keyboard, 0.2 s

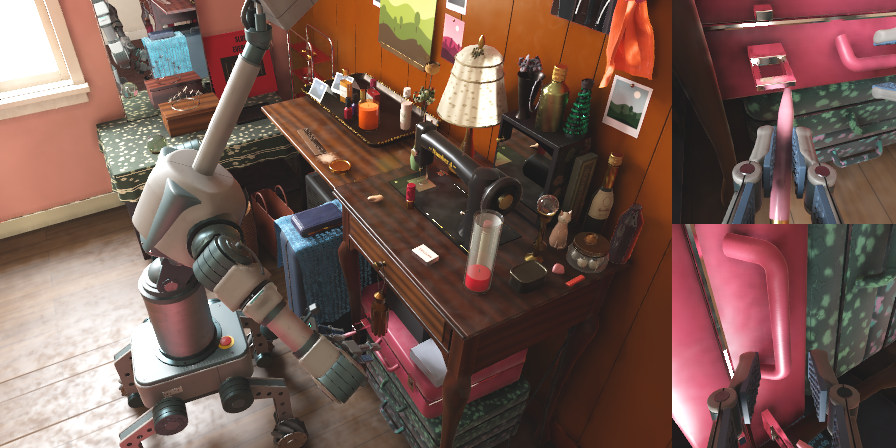R 69 1314 1046, 67 55 50, -51 83 -22, 36. L -30 1331 1131, 90 41 15, 16 0 -99, 12. Base. Camera 1619, -2 62 79, 100 3 0

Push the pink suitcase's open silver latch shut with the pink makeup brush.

R> d8 f7 w7 x5 L> r11 j1 x12
